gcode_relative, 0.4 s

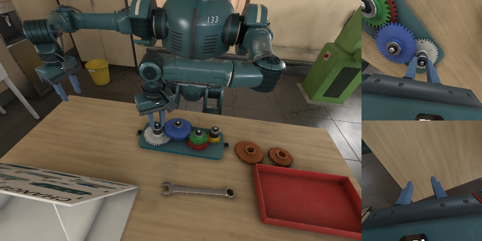R 365 -410 120, -1 0 -100, 97 -25 -1, 46. L 415 -80 76, 0 0 -100, 55 -83 0, 24. Base. Camera 822 56 502, -71 -10 -69, -16 99 3

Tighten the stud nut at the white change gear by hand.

T2 G91 G1 X0.1 Y0.0 Z0.1 A-0.1 B-0.1 C14.5 S24.0
